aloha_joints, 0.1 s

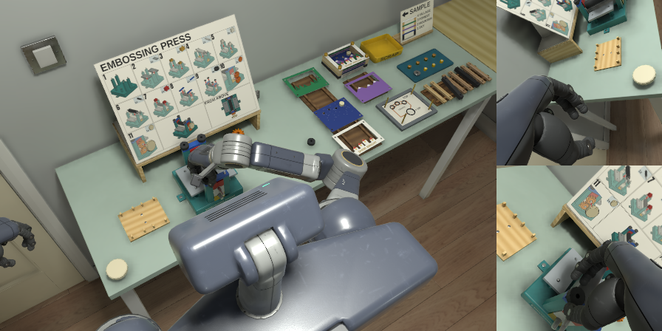R joints 42 66 -72 112 46 -88 42, 484 -114 143, 0 0 -100, 97 26 0, 31, tips 14 23 125, 23 69 126, 6 69 125, -10 40 66, -21 39 59. L joints 72 85 -71 78 112 -85 -53, 482 357 202, 0 0 -100, -50 87 0, 33, tips 15 -23 124, 24 -71 126, 6 -71 126, -10 -40 66, -22 -39 59. Torso joints 529. Base. Camera -151 131 1124, 50 -30 -81, -52 -85 0
[1.263, 1.491, -1.245, 1.363, 1.948, -1.487, -0.924, 0.34, 0.015, -0.023, 0.124, 0.024, -0.071, 0.126, 0.006, -0.071, 0.126, -0.010, -0.040, 0.066, -0.022, -0.039, 0.059, 0.739, 1.146, -1.256, 1.963, 0.804, -1.533, 0.730, 0.33, 0.014, 0.023, 0.125, 0.023, 0.069, 0.126, 0.006, 0.069, 0.125, -0.010, 0.040, 0.066, -0.021, 0.039, 0.059, 0.529, 0.000, 0.000, 0.000]

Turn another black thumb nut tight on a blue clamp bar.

[1.261, 1.490, -1.246, 1.361, 1.948, -1.487, -0.925, 0.35, 0.015, -0.023, 0.124, 0.025, -0.071, 0.125, 0.006, -0.071, 0.126, -0.010, -0.040, 0.066, -0.021, -0.039, 0.059, 0.669, 1.159, -1.248, 1.912, 0.787, -1.530, 0.752, 0.32, 0.015, 0.024, 0.124, 0.023, 0.069, 0.126, 0.006, 0.069, 0.125, -0.010, 0.040, 0.066, -0.021, 0.039, 0.059, 0.529, 0.000, 0.000, 0.000]
